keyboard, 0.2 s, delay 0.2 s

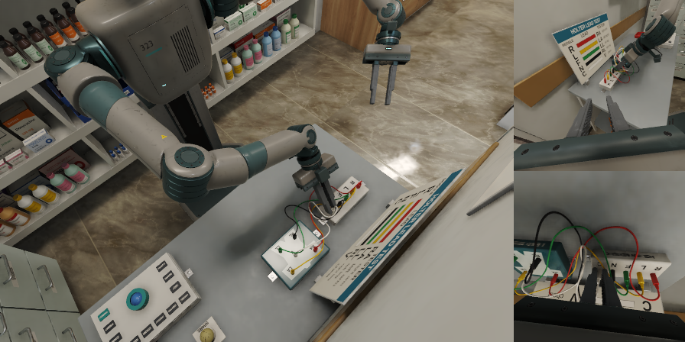R 142 822 329, 35 79 -50, 82 1 57, 11. L 319 677 627, -15 57 -81, -98 0 18, 34. Base. Camera 874, -10 86 50, 99 11 0

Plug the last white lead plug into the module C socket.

R> x10
